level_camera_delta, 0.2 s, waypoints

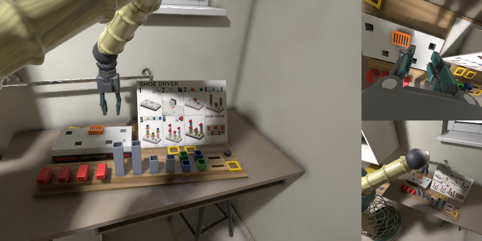R -261 440 814, 0 100 1, 99 0 17, 39. Camera 633, 3 51 86, 100 -6 0

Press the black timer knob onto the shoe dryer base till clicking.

R555510497500500500499
